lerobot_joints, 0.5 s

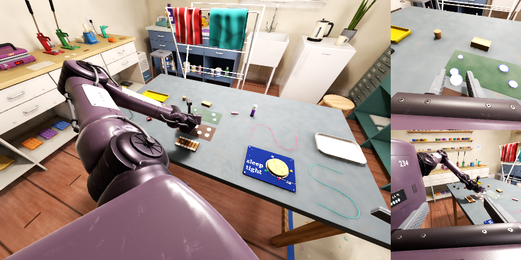R joints 27 68 -21 126 -43 55 -116, 339 -71 282, -28 96 -7, 96 28 1, 110. L joints 45 103 -84 117 -5 -59 -58, 419 597 43, 53 70 -48, 78 -63 -6, 40. Torso joints 679. Camera 98 69 552, 38 58 -72, 84 -55 0
{"right_j1.pos": 27.5, "right_j2.pos": 67.5, "right_j3.pos": -20.6, "right_j4.pos": 126.5, "right_j5.pos": -42.5, "right_j6.pos": 55.3, "right_j7.pos": -116.5, "right_grip.pos": 100, "left_j1.pos": 45.0, "left_j2.pos": 102.6, "left_j3.pos": -84.3, "left_j4.pos": 117.3, "left_j5.pos": -4.9, "left_j6.pos": -59.4, "left_j7.pos": -58.4, "left_grip.pos": 36, "t1.pos": 679.4}

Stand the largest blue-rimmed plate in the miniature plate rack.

{"right_j1.pos": 27.4, "right_j2.pos": 67.6, "right_j3.pos": -20.6, "right_j4.pos": 126.5, "right_j5.pos": -42.5, "right_j6.pos": 55.3, "right_j7.pos": -116.5, "right_grip.pos": 100, "left_j1.pos": 43.7, "left_j2.pos": 97.7, "left_j3.pos": -85.5, "left_j4.pos": 114.0, "left_j5.pos": -1.0, "left_j6.pos": -65.1, "left_j7.pos": -55.1, "left_grip.pos": 36, "t1.pos": 679.4}
